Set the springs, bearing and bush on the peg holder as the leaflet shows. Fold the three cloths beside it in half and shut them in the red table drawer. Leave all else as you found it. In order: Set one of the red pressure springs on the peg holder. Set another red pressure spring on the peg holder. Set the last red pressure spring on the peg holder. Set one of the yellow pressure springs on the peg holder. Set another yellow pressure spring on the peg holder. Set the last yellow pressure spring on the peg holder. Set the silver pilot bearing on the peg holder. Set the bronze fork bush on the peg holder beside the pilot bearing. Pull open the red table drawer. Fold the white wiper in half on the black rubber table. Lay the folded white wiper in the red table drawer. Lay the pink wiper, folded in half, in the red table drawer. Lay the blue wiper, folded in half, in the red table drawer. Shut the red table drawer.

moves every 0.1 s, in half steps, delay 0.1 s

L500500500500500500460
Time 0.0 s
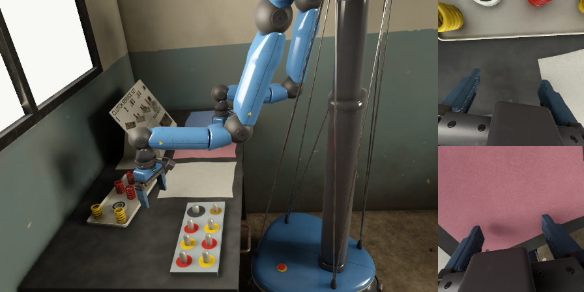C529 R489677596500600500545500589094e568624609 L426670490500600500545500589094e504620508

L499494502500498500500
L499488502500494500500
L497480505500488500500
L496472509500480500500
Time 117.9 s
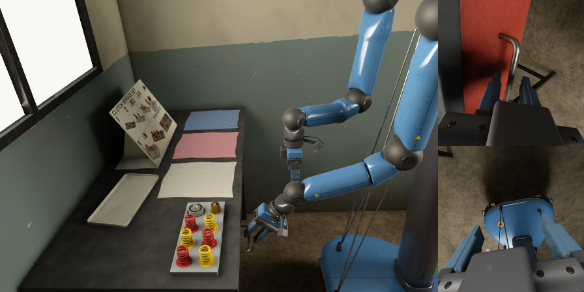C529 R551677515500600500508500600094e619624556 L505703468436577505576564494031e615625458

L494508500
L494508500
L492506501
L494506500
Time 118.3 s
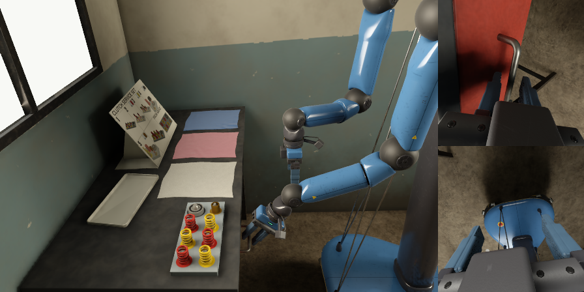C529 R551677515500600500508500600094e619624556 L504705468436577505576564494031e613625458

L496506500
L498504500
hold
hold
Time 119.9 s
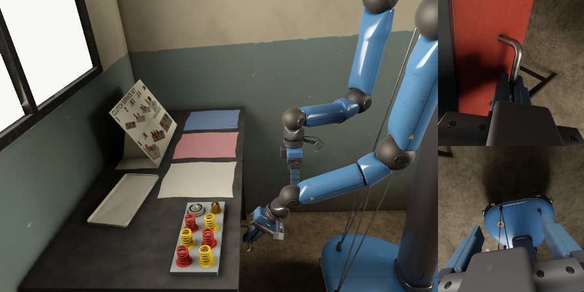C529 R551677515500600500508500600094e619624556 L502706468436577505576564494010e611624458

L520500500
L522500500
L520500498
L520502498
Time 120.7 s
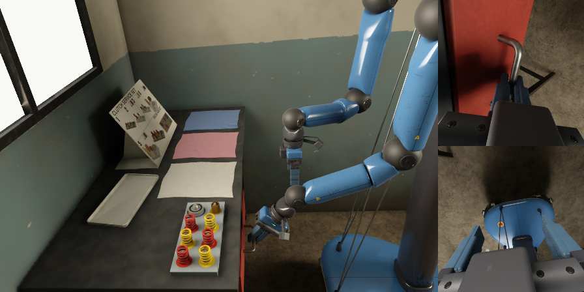C529 R551677515500600500508500600094e619624556 L507706468436576505576565494010e616625458

L520502498
L520502498
L522502498
L522502498
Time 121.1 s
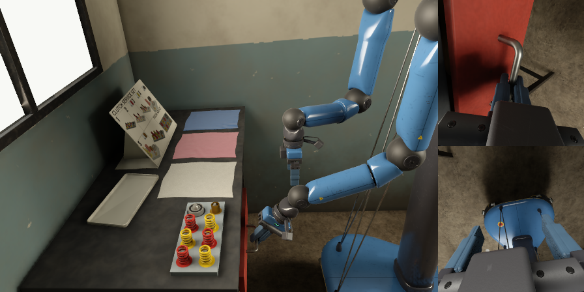C529 R551677515500600500508500600094e619624556 L509706467435576505576565494010e618625458

L522502498
L520502498
L520502498
L520502498
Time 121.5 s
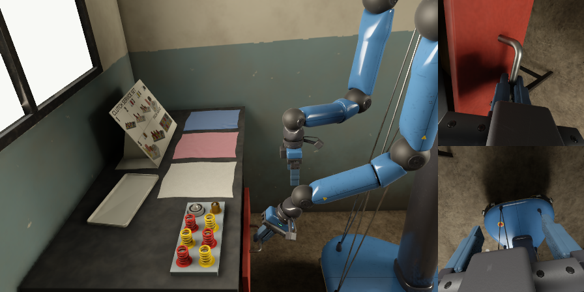C529 R551677515500600500508500600094e619624556 L512706467435576505576565494010e621625457

L522502498
L522502498
L520502498
L520502498
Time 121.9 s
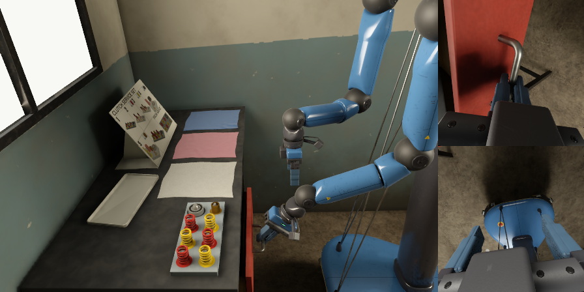C529 R551677515500600500508500600094e619624556 L514706467435576505576565494010e624625457

L522502498
L522502498
L520502498
L520502498
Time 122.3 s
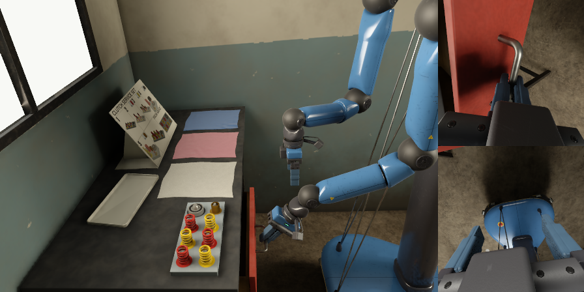C529 R551677515500600500508500600094e619624556 L517706467435576505576565494010e626625457

L522502498
L522502498
L520502498
L520502498
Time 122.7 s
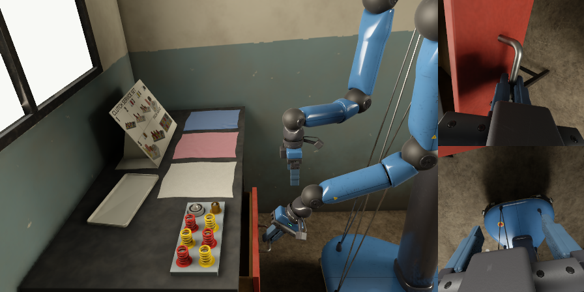C529 R551677515500600500508500600094e619624556 L519706467435576505576565494010e628625457

L522502498
L522502498
L520502498
L520502498
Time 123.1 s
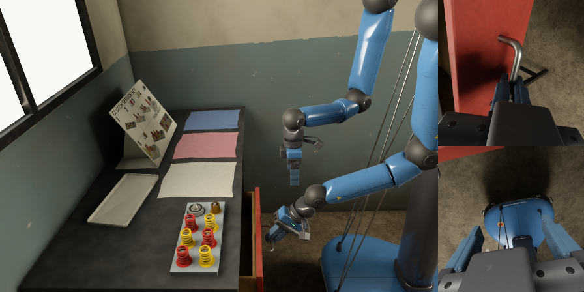C529 R551677515500600500508500600094e619624556 L522706466435576505576565494010e631625456

L520502498
L522502498
L522502498
L520502498
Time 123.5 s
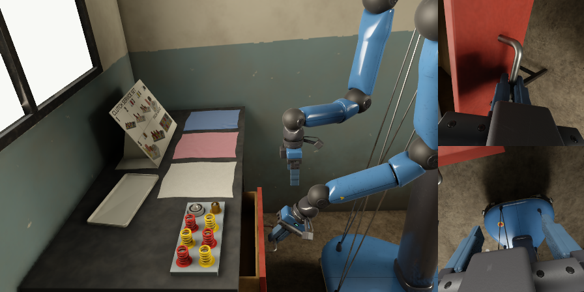C529 R551677515500600500508500600094e619624556 L524706466435576505576565494010e633625456

L520502498
L520502498
L522502498
L522502498
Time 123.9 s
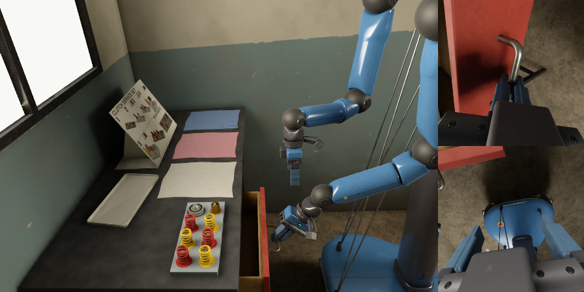C529 R551677515500600500508500600094e619624556 L527706466435576505576565494010e635625456

L520502498
L520504498
L522504498
L522504498
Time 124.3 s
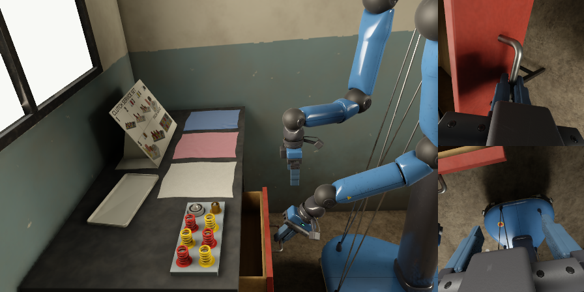C529 R551677515500600500508500600094e619624556 L529706466435576505576565494010e638624456

L522504498
L520504498
L522504498
L522504498
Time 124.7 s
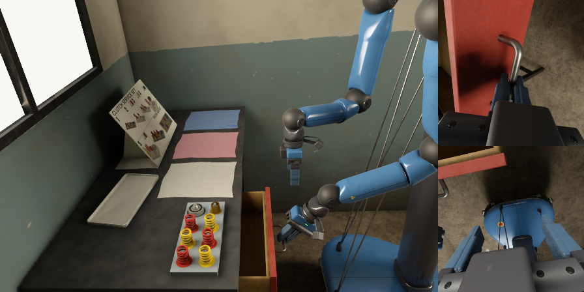C529 R551677515500600500508500600094e619624556 L531706466435576505576565494010e640624455

L522504498
L522504498
L522504498
L522504498
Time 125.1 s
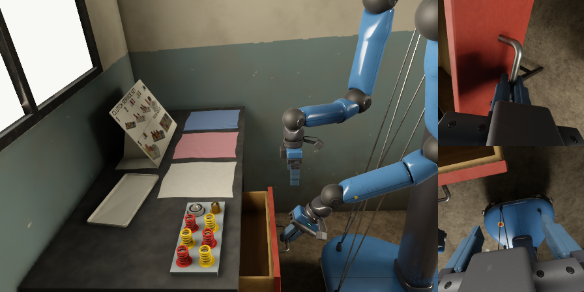C529 R551677515500600500508500600094e619624556 L534706465435576505576565494010e642623455

L522504498
L522504498
L520504498
L520504498
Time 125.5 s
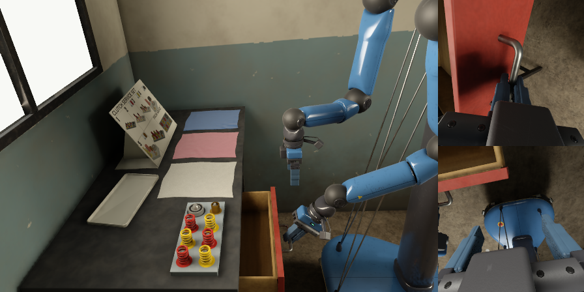C529 R551677515500600500508500600094e619624556 L537706465435576505576565494010e645623455

L522504498
L522504498
L522504498
L522504498
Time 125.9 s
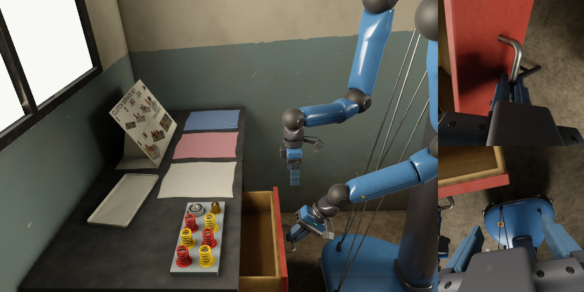C529 R551677515500600500508500600094e619624556 L539706465435576505576565494010e647622455

L522504498
L520504498
L522504498
L522504498
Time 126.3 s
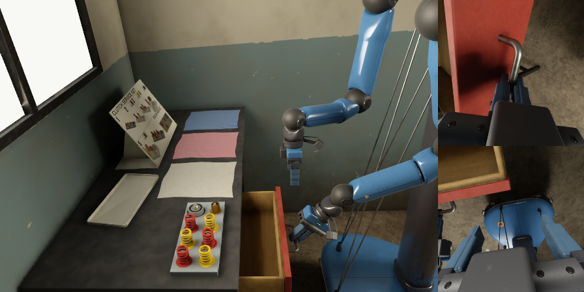C529 R551677515500600500508500600094e619624556 L541706465435576505576565494010e649622454

L522504498
L522504498
L522504498
L522504498
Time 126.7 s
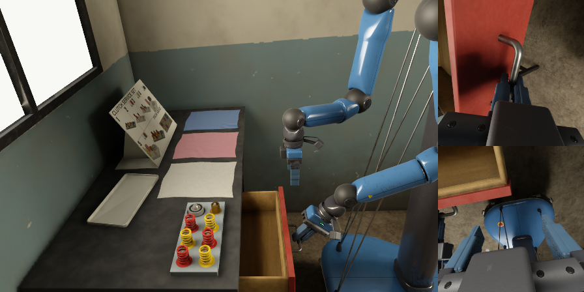C529 R551677515500600500508500600094e619624556 L544706464435576505576565494010e651621454

L522504498
L522504498
L520504498
L520504498
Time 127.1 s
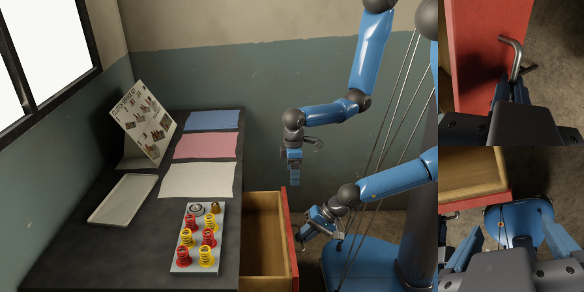C529 R551677515500600500508500600094e619624556 L547706464435576505576565494010e653621454

L522504498
L522504498
L522504498
L522504498
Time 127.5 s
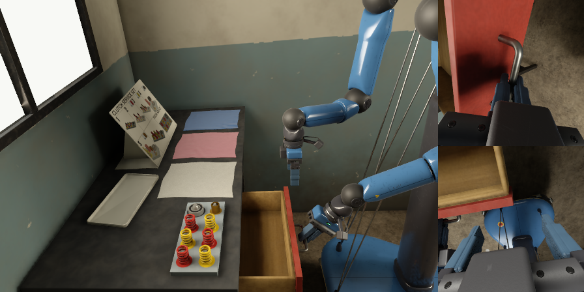C529 R551677515500600500508500600094e619624556 L549706464435576505576565494010e655620454

L522504498
L522504498
L522504498
L522504498
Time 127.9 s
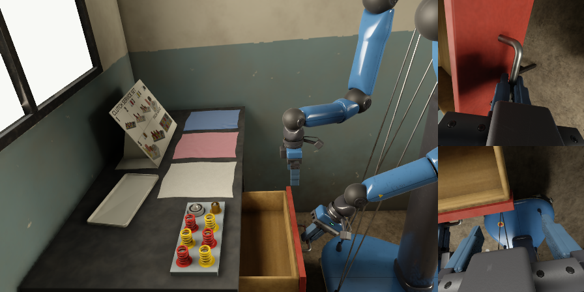C529 R551677515500600500508500600094e619624556 L551706464435576505576565494010e657619453

L522504498
L522504498
L522504498
L522506498
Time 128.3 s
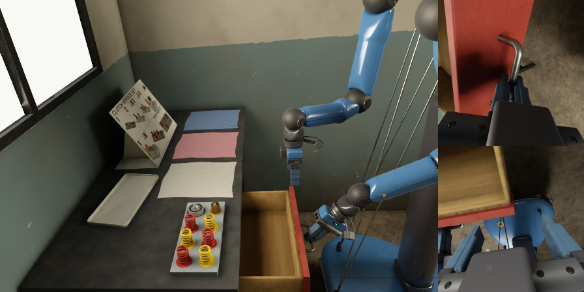C529 R551677515500600500508500600094e619624556 L554706464435576505576565494010e659618453

L522506498
L522506498
L522506498
L522506498
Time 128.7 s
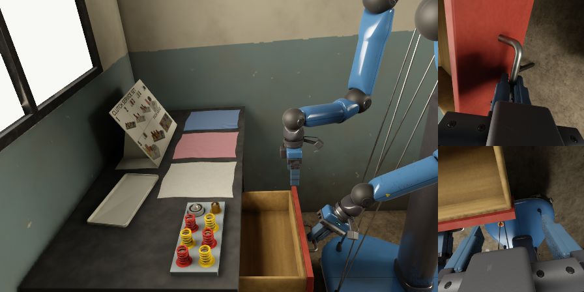C529 R551677515500600500508500600094e619624556 L556706463435576505576565494010e661617453

L522506498
L524506498
L524506498
L522506498
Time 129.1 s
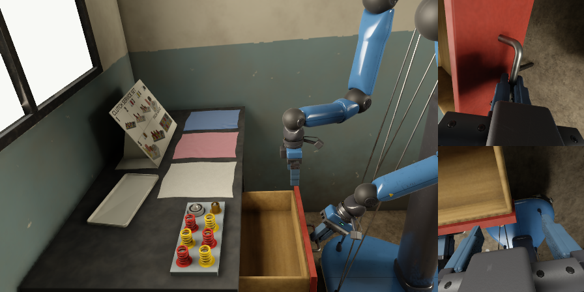C529 R551677515500600500508500600094e619624556 L559706463435576505576565494010e663617453

L520506498
L522506498
L524506498
L524506498
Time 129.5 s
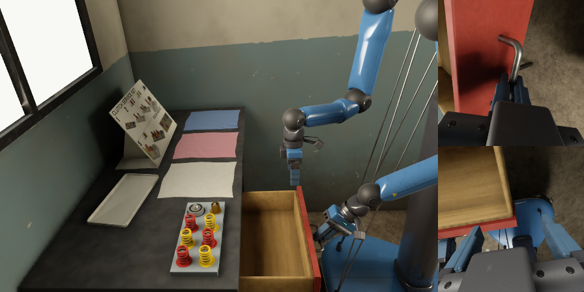C529 R551677515500600500508500600094e619624556 L561706463435576505576565494010e665616452

L522506498
L522506498
L522506498
L522506498
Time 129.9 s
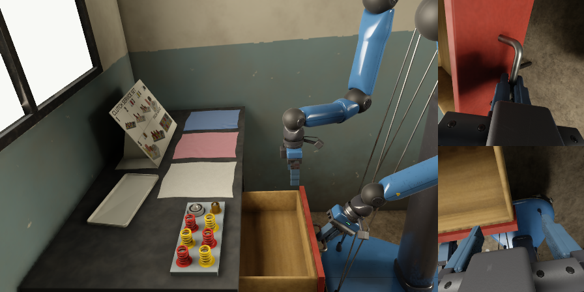C529 R551677515500600500508500600094e619624556 L564706463435576505576565494010e666615452

L522506498
L524506498
L524506498
L522506498
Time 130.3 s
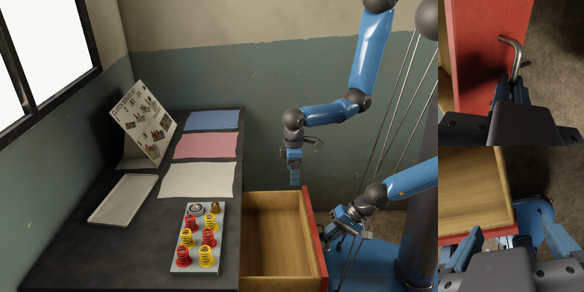C529 R551677515500600500508500600094e619624556 L566706463435576505576565494010e668614451

L522506498
L522506498
L524506498
L524506498
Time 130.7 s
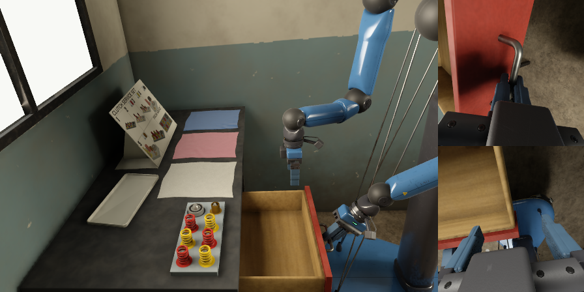C529 R551677515500600500508500600094e619624556 L569706462435576505576565494010e670613451

L522506498
L518506499
hold
hold
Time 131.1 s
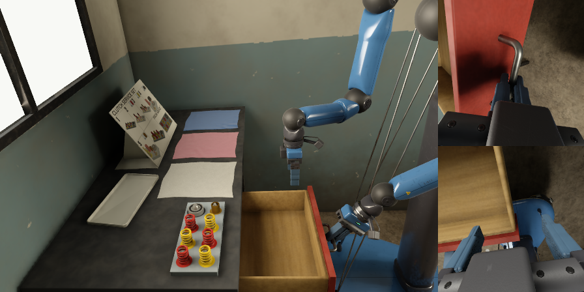C529 R551677515500600500508500600094e619624556 L571706462435576505576565494010e671612450

L500500500500500500500
hold
hold
hold
hold
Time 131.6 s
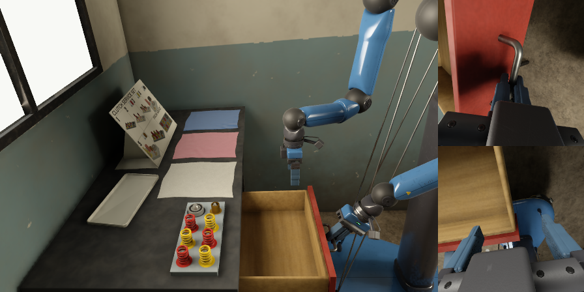C529 R551677515500600500508500600094e619624556 L571706462435576505576565495010e671612450

L502500500500500500521
hold
hold
hold
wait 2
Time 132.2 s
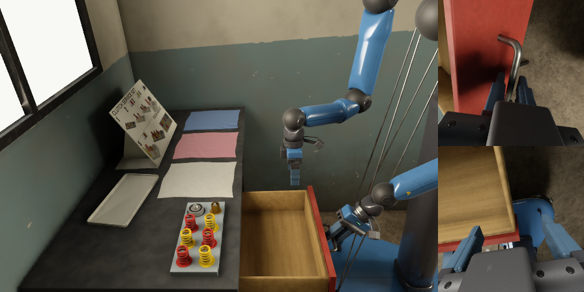C529 R551677515500600500508500600094e619624556 L571706462435576505576565495028e671612450

hold
hold
L512492499
L524484498500502498500
L532474497
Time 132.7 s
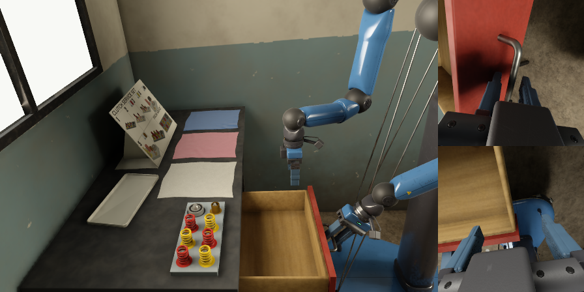C529 R551677515500600500508500600094e619624556 L572705462435576505576565494031e672611450

L532466497e532474473
L524470500e523478466
L514480499500500500500e514486479
L506492498
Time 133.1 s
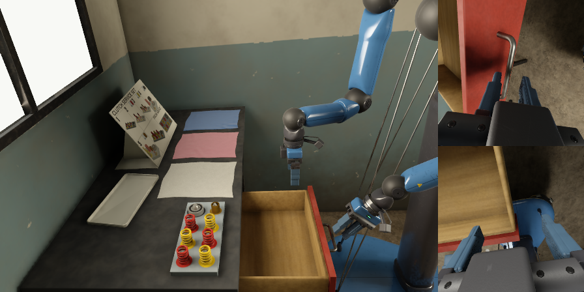C529 R551677515500600500508500600094e619624556 L579699462436576506576565494031e679606446

hold
L500500500
hold
hold
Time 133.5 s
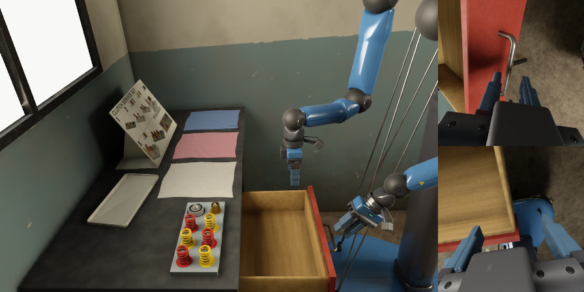C529 R551677515500600500508500600094e619624556 L579698462436576505576564494031e680605446

R496498502500500500464 L498486500500500500527
R490494505 L494472500
R487490507 L488456501
R483488509 L484440501
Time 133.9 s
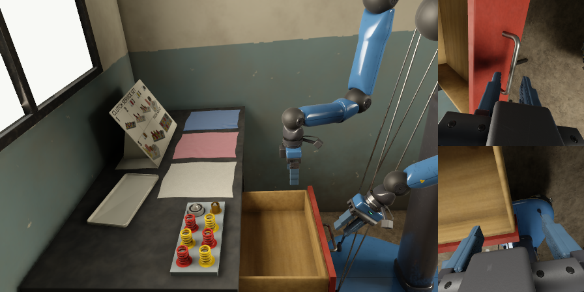C529 R550676515500600500508500600089e619624556 L579695462436576505576564494039e681604445

R477484514 L478426504
R475482516 L474424504500498500500
R473482514 L464434505504492496500
R471484514 L456450508505482492500
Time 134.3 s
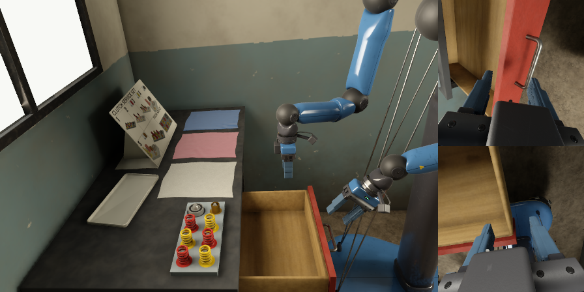C529 R546673518500600500508500600058e616623555 L574680462436577505576564494058e684602446

R471486514 L447466510507474489500
R469486513 L441476513509472487500
R469486511 L439482515511470487500
R469488511500502500500 L441482515509470487500
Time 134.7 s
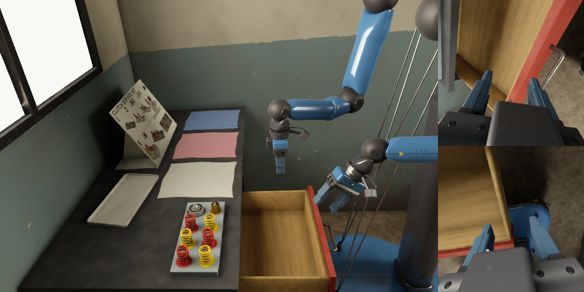C529 R539670521500600500508500600058e611622554 L563672464442581499581558511058e673610442

R469490511500504500500 L441482515509470485500
R469492509500504500500 L441482515509470485500
R467494509500504500500 L441482515509472485500
R464496507500506502500 L441484515509472485500
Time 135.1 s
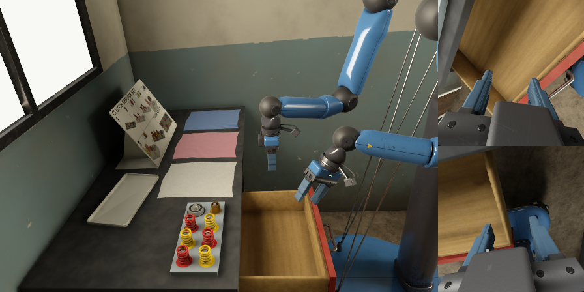C529 R532667523500600500510500599058e605620553 L550668468452587493581547534058e654620447

R466496505500506502500 L441484515511470487500
R464496505500504500500 L439486517511470487500
R464496507500504500500 L438490521509470485500
R464496507500506500500 L434494523509470485500
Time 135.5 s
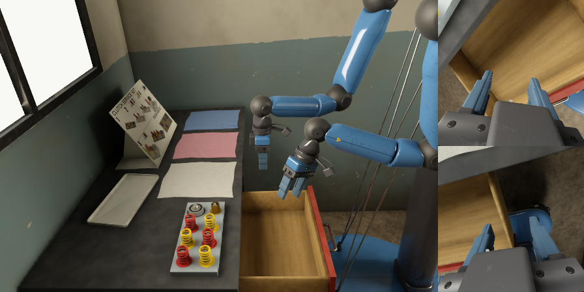C529 R524667525500600500514500599058e599618552 L537664471463593490575536556058e633625454

R464498505500506500500 L432500526509472487500
R466498505500504500500 L432502528509472487500
R466496505500504502500 L432502528511470487500
R464496505500504502500 L430500526511470487500
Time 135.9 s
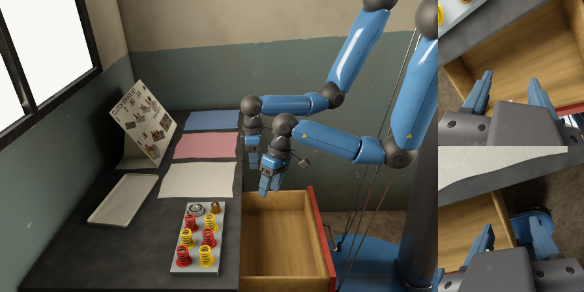C529 R516666526500600500518500598058e592614551 L521664477476597490564524573058e611624461

R464496507500506500500 L430500526511470487500
R464496507500506500500 L430502528509470487500
R466496505500504500500 L430502530509472487500
R466496505500504500500 L430500528511472487500
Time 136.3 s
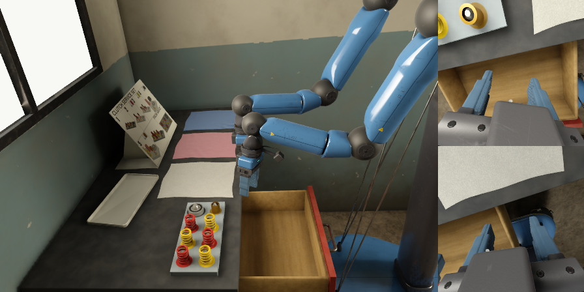C529 R508666527500600500522500598058e585610550 L506665483488599493546511588058e589618466

R470496504500504500500 L440500525509476489500
R476498504500504502500 L453500520507480491500
R484498503 L469500513505486494500
R492498503 L483498507504492496500
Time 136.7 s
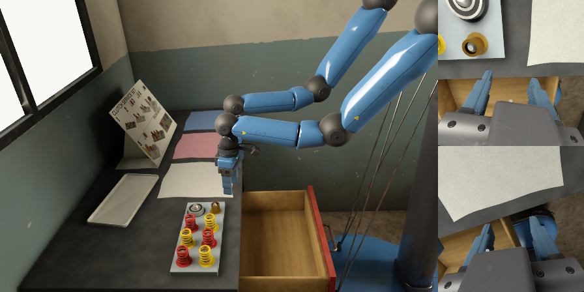C529 R501665528500600500525500597058e579606549 L492665489498600498529502596058e571607470

L492498503
R500498500
hold
hold
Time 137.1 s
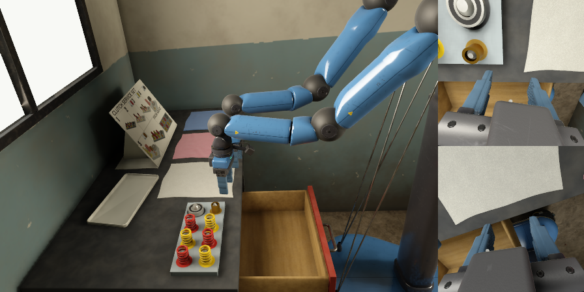C529 R500665529499600500525500597058e578605549 L490665489500600500526500597058e567604471

B502497501
B506490505
L500500502 B512480511
B518469516
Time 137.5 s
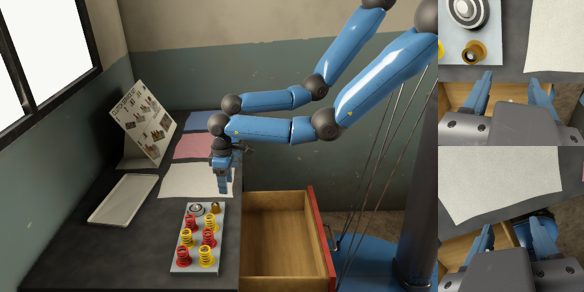C529 R499665529499600500524500597058e577605551 L489665490500600500525500597058e567604472

L497502508 B523461520
B527455522
B529452524
B530451525
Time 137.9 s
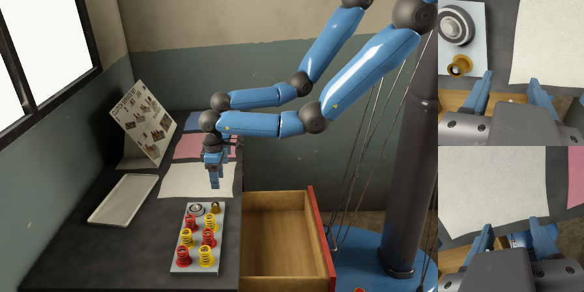C529 R488665539499600500518500598058e566605563 L481665500500600500519500598058e561604484

L500500498500498500500 B529453525
B526458523
B522464519
B517472515
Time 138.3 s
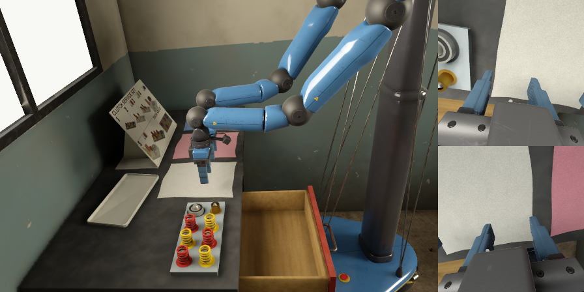C529 R475665549500600500511500599058e551605579 L470665508500600500511500599058e551604499

L504498496 B511481510
B505492505
R505496494 B502498501
B505500500
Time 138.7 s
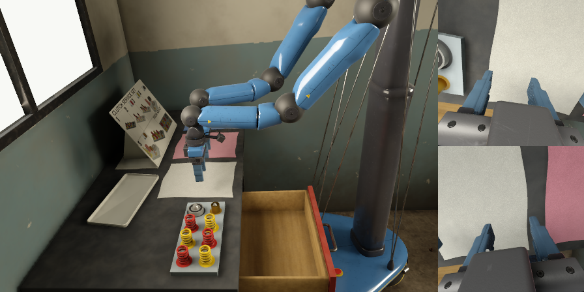C529 R471665552500600500508500600058e544605585 L467665511500600500508500600058e547604506

B511499500
B517497500
B521495499
B524495499
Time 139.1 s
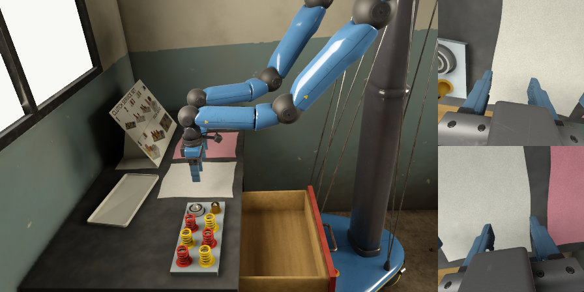C529 R466665551499600500508500600058e540605585 L463665511500600500508500600058e543604506

B527495500
B529495501
B529495500
B530495500
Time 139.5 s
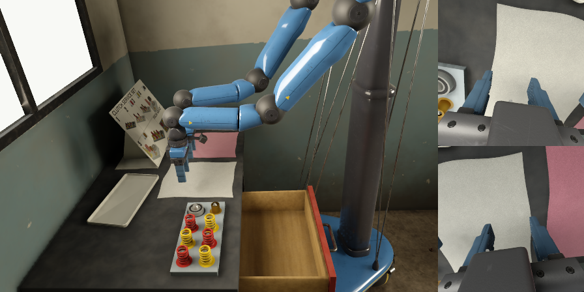C529 R453665552499600500508500600058e528605586 L450665512500600500508500600058e531604507

B530495500
B528494500
B526495500
B523496500
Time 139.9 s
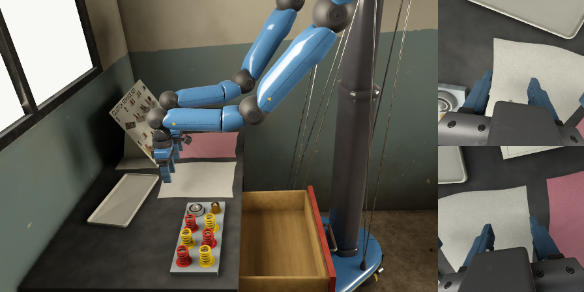C529 R440665554500600500508500600058e514605587 L436665514500600500508500600058e518604508

B520497500
B515497500
B511498500
B506499500
